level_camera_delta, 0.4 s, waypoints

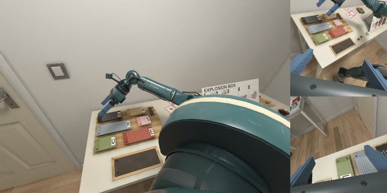R -206 356 412, -72 60 -34, -24 24 94, 110. L -280 232 66, 46 61 65, 87 -14 -48, 110. Base. Camera 569, 0 57 82, 100 0 0

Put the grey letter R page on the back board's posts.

R456601512524493479500 L500499500 B500500500
